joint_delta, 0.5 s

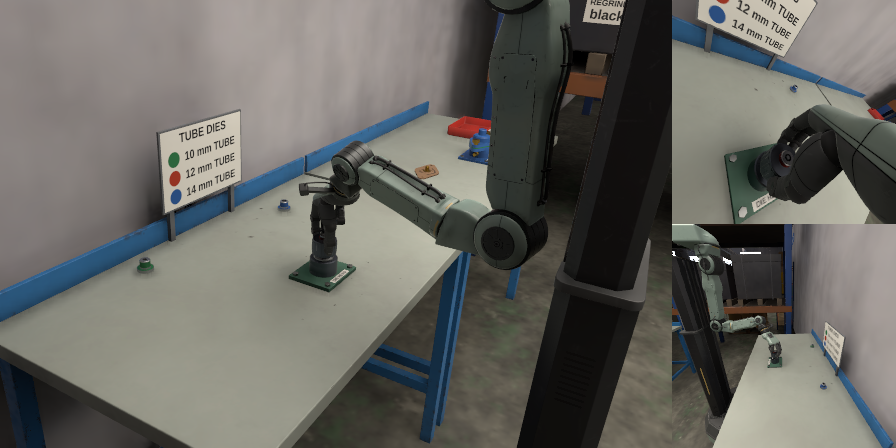R joints 12 -12 116 -22 -73 37, 460 -139 89, 0 0 -100, 66 -75 0, 50, tips 20 20 148, 31 89 150, 8 90 150, -13 51 68. Torso joints 828. Camera -111 955 684, 41 -82 -41, -88 -47 6

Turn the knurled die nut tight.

R410592414349255898485t501518497i499491499m500491498r500501499
